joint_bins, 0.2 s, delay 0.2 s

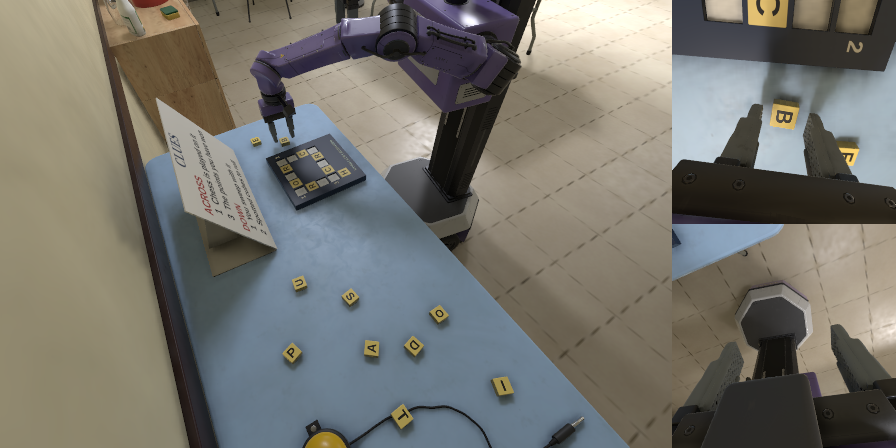R joints 151 42 69 117 -5 -112 104, 339 -119 247, 0 0 -100, 0 -100 0, 94. L joints 119 -8 29 54 0 -82 -32, 613 37 35, -1 0 -100, 100 6 -1, 44. Torso joints 547. Base. Camera 697 889 673, -16 -58 -80, -94 33 -5

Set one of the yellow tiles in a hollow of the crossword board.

128 128 128 128 128 128 128 255 125 127 127 128 126 131 127 119 128 128 128 128
